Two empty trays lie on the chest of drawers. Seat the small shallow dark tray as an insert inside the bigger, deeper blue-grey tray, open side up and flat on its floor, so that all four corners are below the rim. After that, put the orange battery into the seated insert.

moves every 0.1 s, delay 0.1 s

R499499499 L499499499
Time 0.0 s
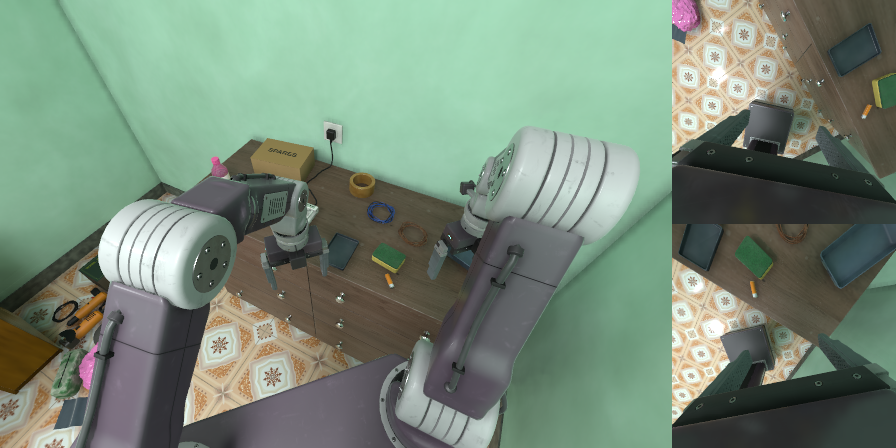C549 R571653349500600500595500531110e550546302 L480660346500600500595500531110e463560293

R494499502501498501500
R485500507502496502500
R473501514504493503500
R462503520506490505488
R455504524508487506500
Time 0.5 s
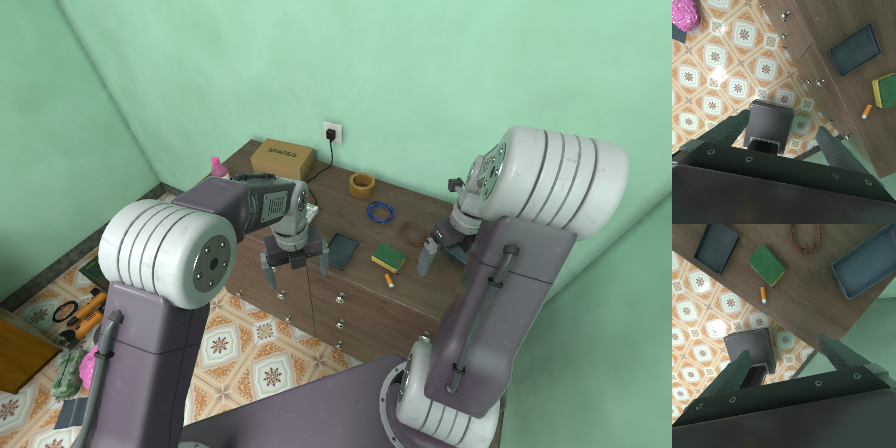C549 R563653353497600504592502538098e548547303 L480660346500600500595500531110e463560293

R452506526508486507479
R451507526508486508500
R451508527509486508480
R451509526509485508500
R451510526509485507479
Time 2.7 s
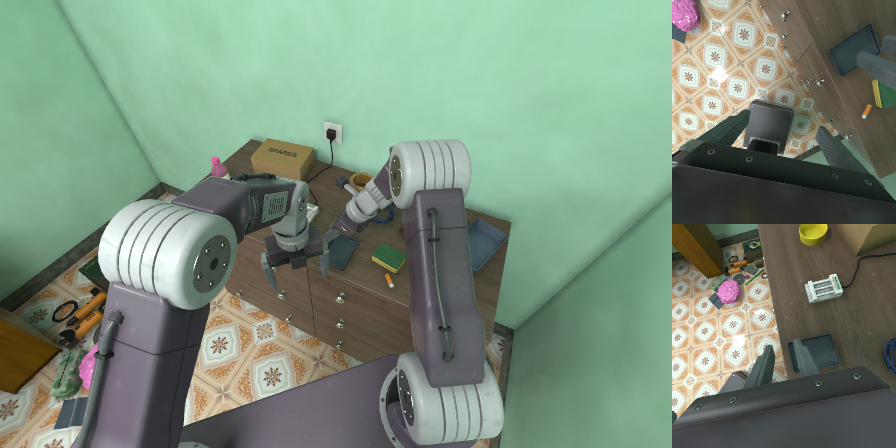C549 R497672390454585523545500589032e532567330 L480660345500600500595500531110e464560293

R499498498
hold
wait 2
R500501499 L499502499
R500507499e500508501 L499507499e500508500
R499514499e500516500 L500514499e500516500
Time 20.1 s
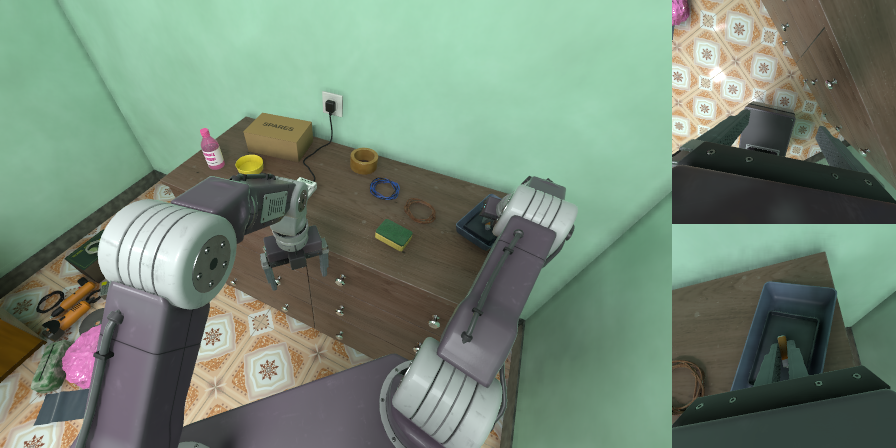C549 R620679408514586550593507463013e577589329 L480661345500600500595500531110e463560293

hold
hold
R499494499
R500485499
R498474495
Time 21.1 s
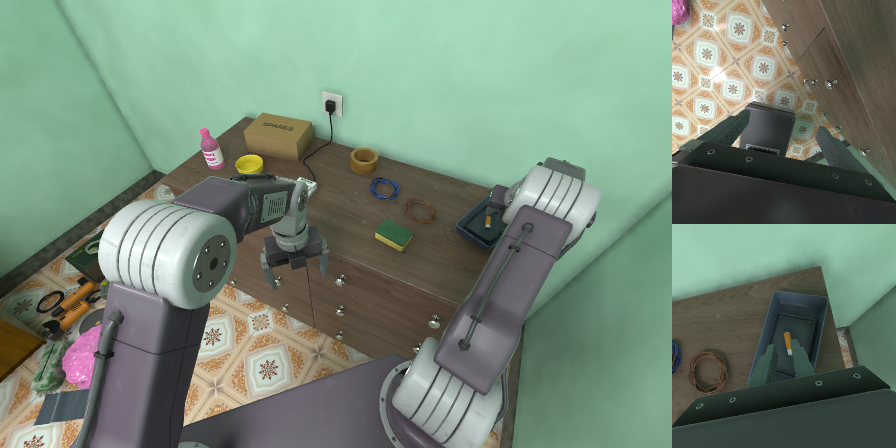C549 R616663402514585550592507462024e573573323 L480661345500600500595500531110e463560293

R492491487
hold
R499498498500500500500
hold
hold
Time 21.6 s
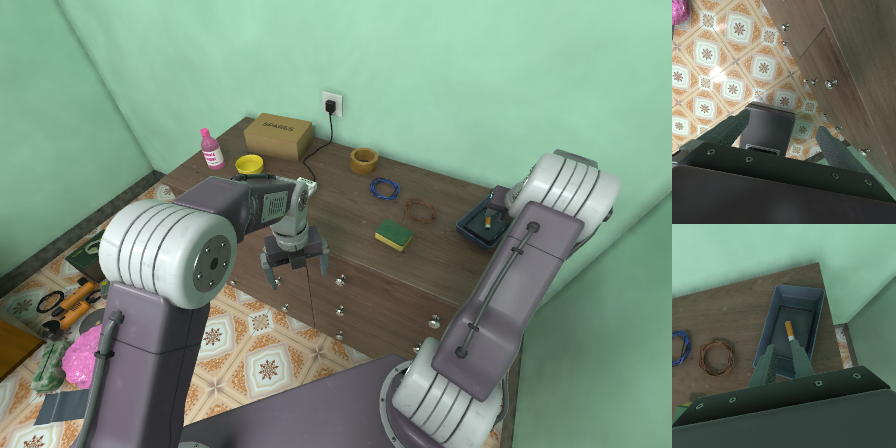C549 R613658397514586550592507462024e571566319 L480661346500600500595500531110e463560293

hold
hold
hold
hold
hold
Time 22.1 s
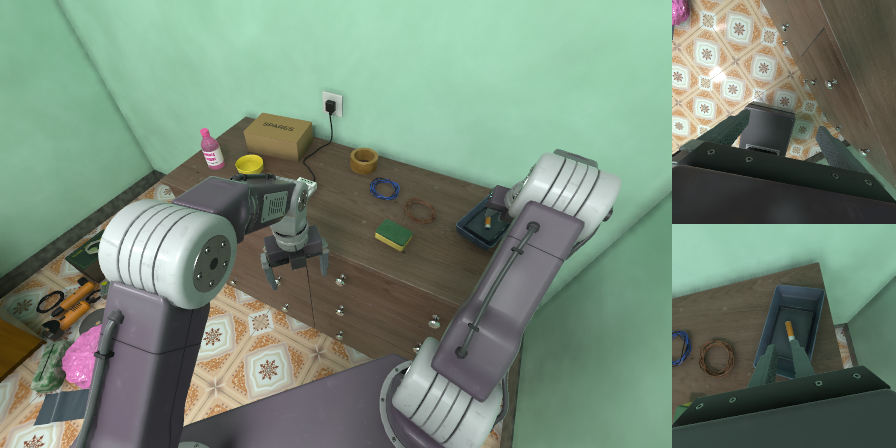C549 R613658397514586550592507463024e571566319 L480661346500600500595500531110e463560293

hold
hold
hold
hold
hold
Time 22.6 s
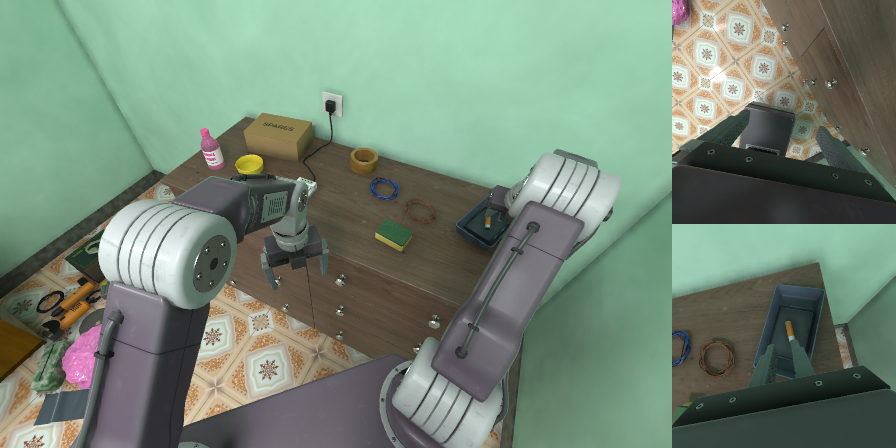C549 R613658397514586550592507463024e571566319 L480661346500600500595500531110e463560293

done
